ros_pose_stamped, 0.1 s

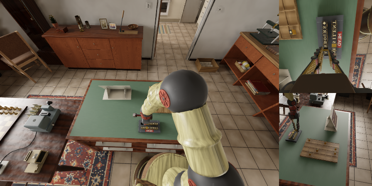R 387 242 72, 11 2 -99, -97 -19 -12, 19. Base. Camera 48 212 943, 58 14 -80, 23 -97 0
pose: {position: {x: 0.3871, y: 0.2422, z: 0.0718}, orientation: {x: -0.772, y: 0.633, z: -0.039, w: 0.044}}
gripper: {position: 0.0195}
base: {forward: 0.0000, left: 0.0000, turn_left: 0.000}

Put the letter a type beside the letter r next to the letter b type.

pose: {position: {x: 0.3872, y: 0.2419, z: 0.0698}, orientation: {x: -0.772, y: 0.633, z: -0.039, w: 0.043}}
gripper: {position: 0.0137}
base: {forward: 0.0001, left: 0.0000, turn_left: 0.000}
